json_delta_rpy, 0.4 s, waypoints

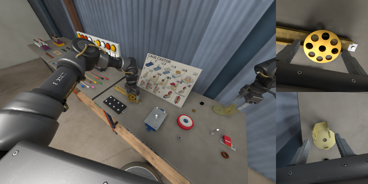R 635 -534 109, 0 0 -100, -99 15 0, 60. L 600 177 33, 0 0 -100, -45 -89 0, 101. Base. Camera 129 19 596, 68 16 -72, 23 -97 0

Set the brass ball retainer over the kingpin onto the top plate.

{"right": {"position": {"x": -0.2, "y": -0.1, "z": 0.1}}, "left": {"position": {"x": 0.2, "y": -0.2, "z": -2.6}, "rotation": {"roll": 0.0, "pitch": 0.0, "yaw": 0.5}, "grip": 0.73}}
